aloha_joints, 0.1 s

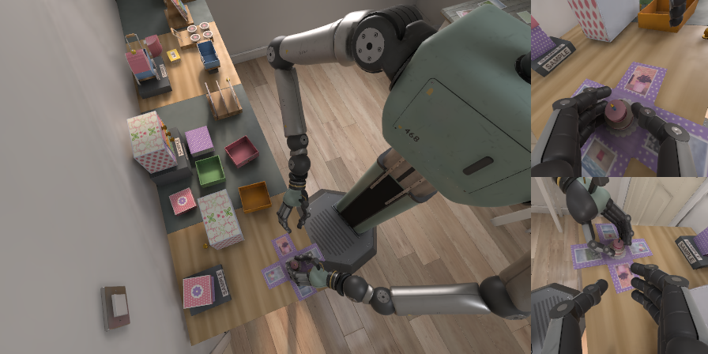R joints 11 58 -80 114 12 -16 103, 356 -102 91, 51 60 -62, 86 -43 29, 33, tips 0 -26 144, 23 24 147, 0 24 147, -23 24 147. L joints -2 26 -37 88 -27 -9 80, 429 9 29, 41 -71 -58, -91 -29 -29, 30, tips 0 25 144, 23 -21 146, 0 -23 146, -23 -25 147. Torso joints 922. Base. Camera 545 -3 1003, -22 -32 -92, -81 58 -1
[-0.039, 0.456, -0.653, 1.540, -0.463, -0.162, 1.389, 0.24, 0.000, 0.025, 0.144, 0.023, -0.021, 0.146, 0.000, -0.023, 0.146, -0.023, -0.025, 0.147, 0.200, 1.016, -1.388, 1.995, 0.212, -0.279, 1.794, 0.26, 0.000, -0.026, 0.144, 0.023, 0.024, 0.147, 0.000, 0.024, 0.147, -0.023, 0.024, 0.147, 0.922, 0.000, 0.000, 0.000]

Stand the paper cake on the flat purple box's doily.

[-0.036, 0.455, -0.654, 1.535, -0.465, -0.161, 1.390, 0.22, 0.000, 0.025, 0.144, 0.023, -0.021, 0.146, 0.000, -0.022, 0.146, -0.023, -0.023, 0.146, 0.232, 0.933, -1.374, 1.900, 0.170, -0.273, 1.814, 0.27, 0.000, -0.027, 0.145, 0.023, 0.025, 0.147, 0.000, 0.025, 0.147, -0.023, 0.025, 0.147, 0.922, 0.000, 0.000, 0.000]
